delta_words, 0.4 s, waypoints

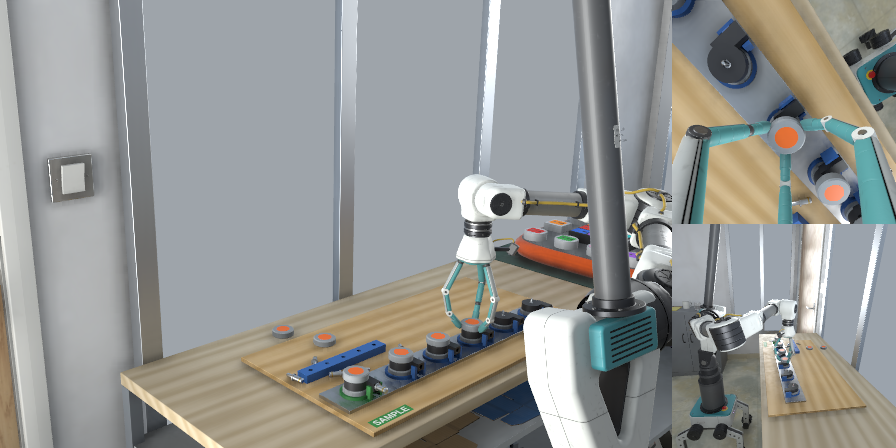R 306 679 1572, -1 100 -4, -44 -4 -90, 41, tips 0 -25 197, 25 16 199, -22 15 198. Base. Camera 742, 0 28 96, 100 -1 0

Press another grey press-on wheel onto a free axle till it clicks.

R down 12 tipaway 0 open 10t500544481i442465466m556466467 B500500500
